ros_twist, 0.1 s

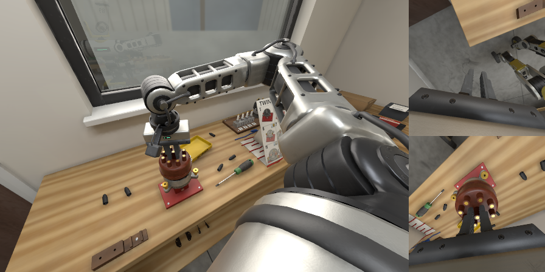R 383 -207 195, 13 -10 -99, 61 79 0, 13. L 332 300 187, 0 0 -100, -75 -66 1, 16. Base. Head -45 38. Camera 101 -61 505, 56 -56 -61, -71 -71 0

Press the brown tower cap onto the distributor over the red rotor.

right_twist: {linear: {x: 0.003, y: -0.004, z: -0.019}, angular: {x: 0.03, y: 0.03, z: -0.05}}
right_gripper: {position: 0.000}
left_twist: {linear: {x: 0.000, y: 0.000, z: 0.000}, angular: {x: 0.00, y: 0.00, z: 0.00}}
left_gripper: {position: 0.016}
cmd_vel: {linear: {x: 0.000, y: 0.000}, angular: {z: 0.00}}
head: {pan: 0.00, tilt: 0.00}
